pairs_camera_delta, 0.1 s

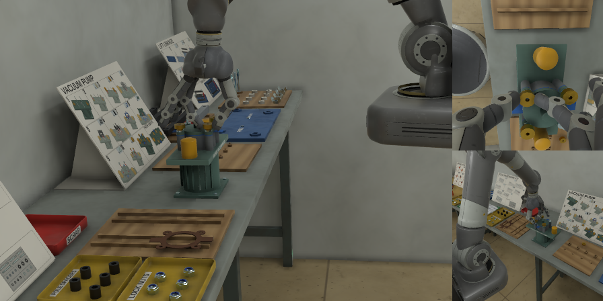R -43 -71 1567, -2 96 29, -97 -9 23, 19, tips 0 -22 176, 30 99 175, 0 20 178, -30 95 177. Base. Camera 541, -6 -96 -27

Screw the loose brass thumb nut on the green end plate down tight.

position x=+0 y=+0 z=+1 rotation rx=+1.7 ry=+20.2 rz=+7.2 grip=-15 thumb thumb_x=+0 thumb_y=+9 thumb_z=-3 index index_x=+0 index_y=-1 index_z=+1 middle middle_x=+0 middle_y=-14 middle_z=-5 ring ring_x=+0 ring_y=+0 ring_z=+0 | base forward=+0 left=+0 turn_left=+0.0
